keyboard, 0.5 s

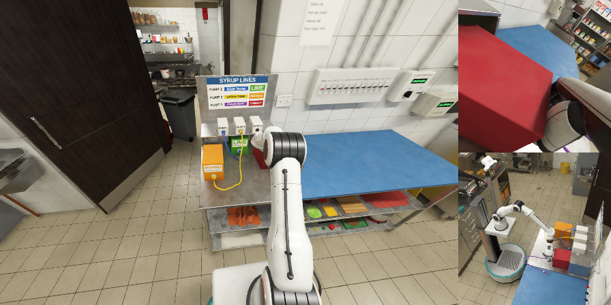R 297 739 746, -1 100 8, 99 -1 16, 14, tips 20 48 176, 34 85 178, 9 82 177, -14 60 82, -31 58 74. Base. Camera 795, 0 64 77, 100 0 0

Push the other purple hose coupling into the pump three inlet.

> d4 r17 s12 z43 thumb 0 -19 2 index 0 15 0 middle 0 15 1 ring 0 0 4 little -1 -1 5
